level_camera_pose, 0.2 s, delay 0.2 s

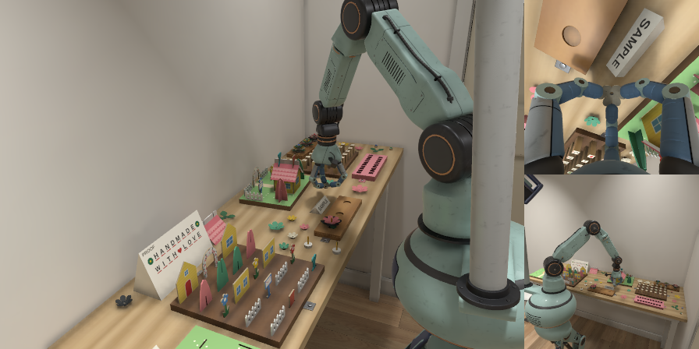R 182 566 1204, 0 100 1, -92 -1 39, 26, tips 0 -21 132, 18 11 132, -18 11 132. Base. Camera 616, -2 39 92, 100 5 0
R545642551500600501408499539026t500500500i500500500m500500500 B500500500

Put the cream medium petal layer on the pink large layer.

R544635527499600500410499543011t500501499i499499500m502499499
